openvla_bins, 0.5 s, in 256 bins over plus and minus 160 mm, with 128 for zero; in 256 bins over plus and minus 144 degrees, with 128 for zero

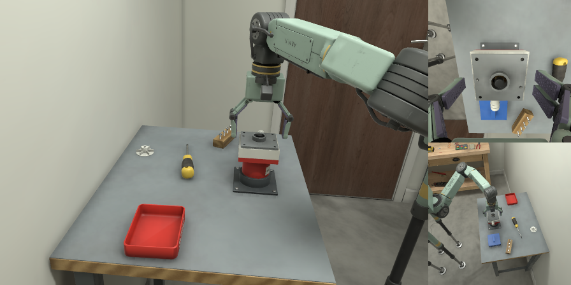R 110 -21 841, -4 90 43, -100 -7 5, 110. Base. Camera 473, 4 -90 -43

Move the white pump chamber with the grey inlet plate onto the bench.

127 147 137 128 128 128 233 128 128 128
